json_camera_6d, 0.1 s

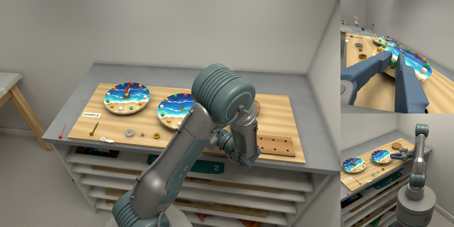R 90 24 960, -68 -46 57, 73 -51 46, 14. Base. Camera 789, -5 -71 -71
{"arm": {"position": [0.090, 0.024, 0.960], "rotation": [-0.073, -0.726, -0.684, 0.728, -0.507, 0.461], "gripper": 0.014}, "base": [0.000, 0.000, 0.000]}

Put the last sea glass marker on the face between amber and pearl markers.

{"arm": {"position": [0.090, 0.026, 0.963], "rotation": [-0.073, -0.727, -0.683, 0.728, -0.507, 0.461], "gripper": 0.010}, "base": [0.000, 0.000, 0.000]}
